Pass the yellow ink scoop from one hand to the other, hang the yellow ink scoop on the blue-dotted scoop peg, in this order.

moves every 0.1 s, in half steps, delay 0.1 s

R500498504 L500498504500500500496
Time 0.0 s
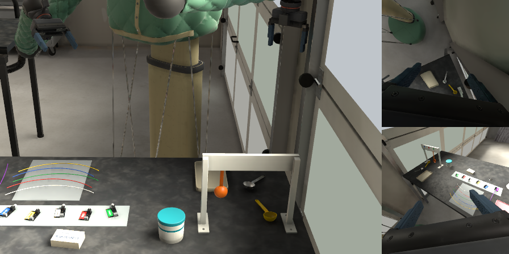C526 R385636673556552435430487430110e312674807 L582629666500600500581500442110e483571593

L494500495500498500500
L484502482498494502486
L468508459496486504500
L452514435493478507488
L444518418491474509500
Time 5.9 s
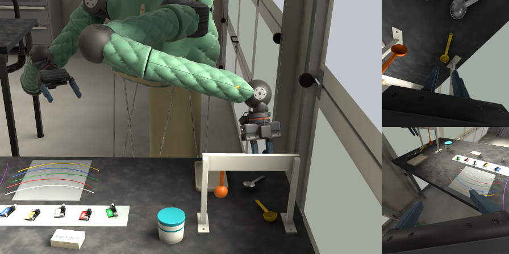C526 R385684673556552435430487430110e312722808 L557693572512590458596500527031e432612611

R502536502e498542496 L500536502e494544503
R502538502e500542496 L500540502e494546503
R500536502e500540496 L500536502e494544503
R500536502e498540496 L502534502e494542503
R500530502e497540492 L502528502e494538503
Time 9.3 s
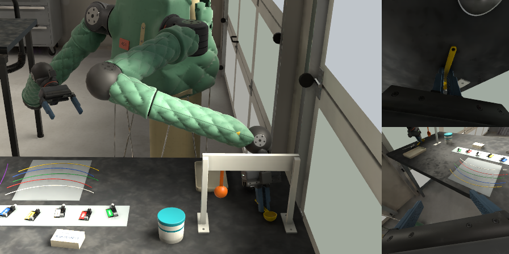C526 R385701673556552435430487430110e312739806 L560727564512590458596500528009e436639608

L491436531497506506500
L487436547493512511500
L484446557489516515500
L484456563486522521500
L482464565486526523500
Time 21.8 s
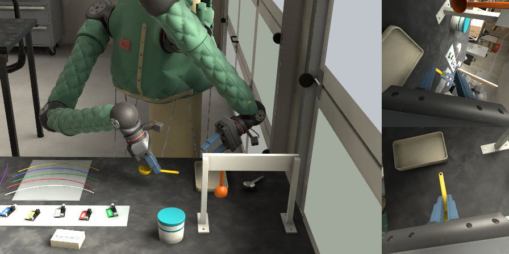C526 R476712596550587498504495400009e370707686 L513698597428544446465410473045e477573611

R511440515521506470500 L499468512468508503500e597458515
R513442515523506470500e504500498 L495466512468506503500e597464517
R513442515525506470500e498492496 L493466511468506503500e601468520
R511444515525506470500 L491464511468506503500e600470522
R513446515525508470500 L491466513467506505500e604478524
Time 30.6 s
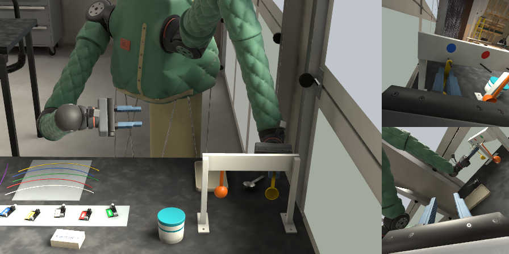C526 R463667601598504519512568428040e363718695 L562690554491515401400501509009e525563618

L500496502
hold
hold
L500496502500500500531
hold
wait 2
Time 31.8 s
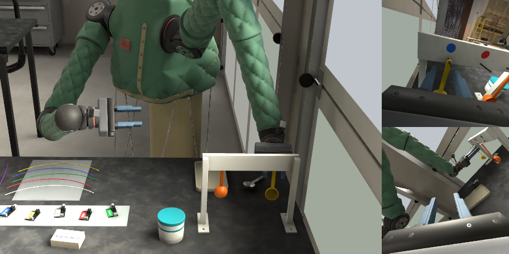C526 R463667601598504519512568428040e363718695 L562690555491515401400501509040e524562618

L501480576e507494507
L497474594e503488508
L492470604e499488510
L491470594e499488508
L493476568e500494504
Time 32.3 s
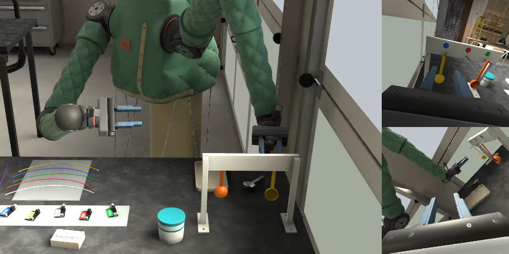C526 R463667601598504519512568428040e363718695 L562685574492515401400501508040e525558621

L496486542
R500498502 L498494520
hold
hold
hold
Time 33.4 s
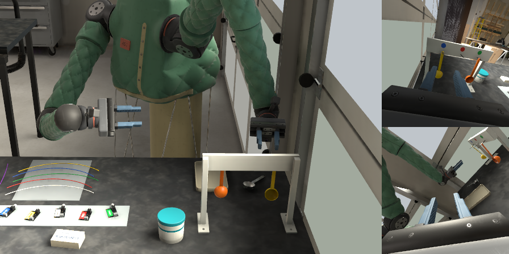C526 R463667601598504519512568428040e363718695 L561682583491515401400501509040e524556622

done
